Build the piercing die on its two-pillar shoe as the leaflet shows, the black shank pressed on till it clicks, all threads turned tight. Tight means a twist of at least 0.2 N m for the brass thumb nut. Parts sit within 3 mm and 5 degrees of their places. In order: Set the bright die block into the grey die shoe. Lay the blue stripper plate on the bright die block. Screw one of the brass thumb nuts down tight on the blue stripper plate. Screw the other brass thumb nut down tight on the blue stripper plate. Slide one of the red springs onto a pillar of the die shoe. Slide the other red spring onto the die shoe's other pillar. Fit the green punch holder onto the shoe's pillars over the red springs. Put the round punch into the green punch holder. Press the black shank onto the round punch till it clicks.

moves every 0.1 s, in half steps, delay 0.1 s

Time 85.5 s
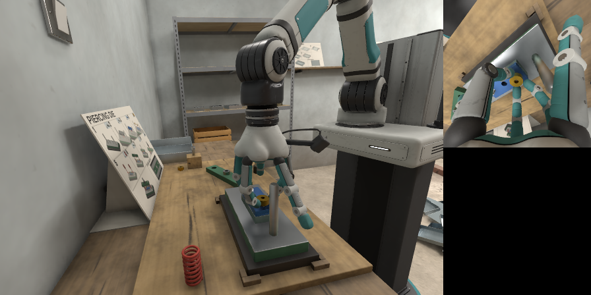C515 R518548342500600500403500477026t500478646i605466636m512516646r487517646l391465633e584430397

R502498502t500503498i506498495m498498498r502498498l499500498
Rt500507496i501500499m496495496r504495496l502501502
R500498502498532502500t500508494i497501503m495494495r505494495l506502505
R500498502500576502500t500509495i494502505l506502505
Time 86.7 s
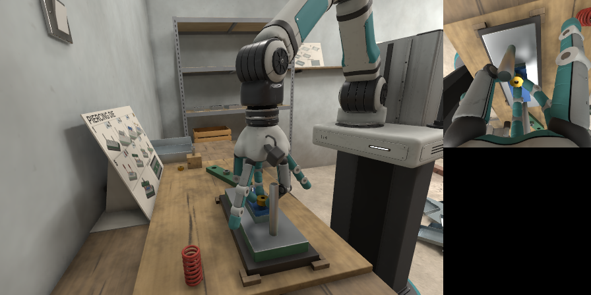C515 R518548342500600500440500580022t500481645i602467638m511514646r489517646l397466638e584430397

R500498502498406500500t500499500m501500499r500500499
R502498504500396500500t500499500l498499499
R502498504500394500500l499499499
R502498502500396500500l497499498
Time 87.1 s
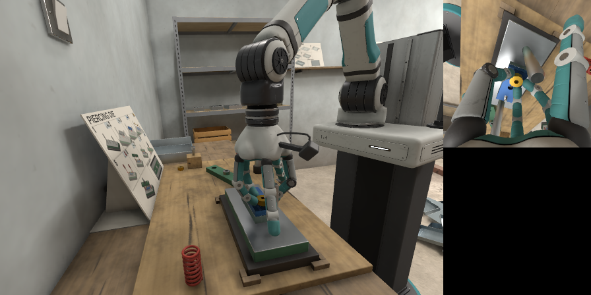C515 R518548342500600500403500525024t500479645i603466638m512515645r488517646l399467639e584430397

R500498502500406500500t500500501i510497491m500502502r499500501l488496490
R500498502500442500500t500498501m501503501r500500501
Rt500504498i507498494m498498499r501497499l493498494
Rt500509495i501500499m495493496r505493496l501500501
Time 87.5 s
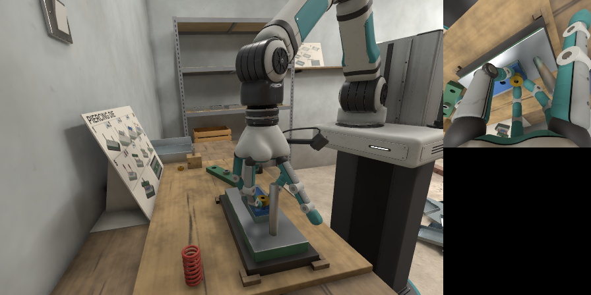C515 R518548342500600500405500470026t500478646i609465633m512517646r488517646l389464631e584430397

Rt500512494i496501503m493491495r506491495l506502505
R500498502500500500500i493502506m495493496r505493496l508503506
Ri494502505l506502505
R500496502500510500500i494502505l506502504
